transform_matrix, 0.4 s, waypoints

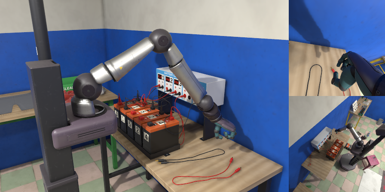R 651 -219 922, 3 5 -100, 83 -56 0, 8, tips 18 30 107, 18 63 108, 7 44 74, -10 40 66, -21 39 60. Base. Camera -216 -892 1502, 49 81 -32, 85 -53 -2
matrix: 0.561 0.827 0.031 0.651 0.826 -0.562 0.045 -0.219 0.055 0.001 -0.998 0.922; gripper: 0.008; thumb: 0.018 0.030 0.107; index: 0.018 0.063 0.108; middle: 0.007 0.044 0.074; ring: -0.010 0.040 0.066; little: -0.021 0.039 0.060
base: 0.000 0.000 0.000

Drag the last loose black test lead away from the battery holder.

matrix: 0.595 0.803 0.035 0.663 0.802 -0.596 0.049 -0.230 0.060 -0.001 -0.998 0.876; ring: -0.010 0.040 0.065
